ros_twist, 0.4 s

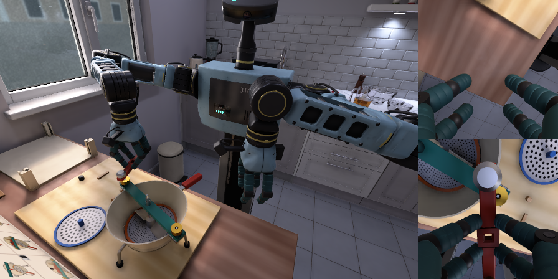R 423 -193 1064, -1 -1 -100, 29 -96 1, 9, tips 19 -13 130, 19 13 131, -19 13 130, -19 -13 130. L 402 153 1094, 0 0 -100, -90 -44 0, 34, tips 19 25 131, 19 -25 131, -19 -25 131, -19 25 131. Base. Camera 751 203 1422, -78 -36 -51, -44 90 4

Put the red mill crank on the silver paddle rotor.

right_twist: {linear: {x: 0.113, y: 0.179, z: 0.004}, angular: {x: -0.01, y: 0.01, z: 1.69}}
right_gripper: {position: 0.000}
right_thumb: {thumb_x: 0.000, thumb_y: 0.000, thumb_z: 0.000}
right_index: {index_x: 0.000, index_y: 0.000, index_z: 0.000}
right_middle: {middle_x: 0.000, middle_y: 0.000, middle_z: 0.000}
right_ring: {ring_x: 0.000, ring_y: 0.000, ring_z: 0.000}
left_twist: {linear: {x: 0.000, y: 0.001, z: 0.000}, angular: {x: 0.00, y: 0.00, z: 0.00}}
left_gripper: {position: 0.034}
left_thumb: {thumb_x: 0.000, thumb_y: 0.000, thumb_z: 0.000}
left_index: {index_x: 0.000, index_y: 0.000, index_z: 0.000}
left_middle: {middle_x: 0.000, middle_y: 0.000, middle_z: 0.000}
left_ring: {ring_x: 0.000, ring_y: 0.000, ring_z: 0.000}
cmd_vel: {linear: {x: 0.000, y: 0.000}, angular: {z: 0.000}}
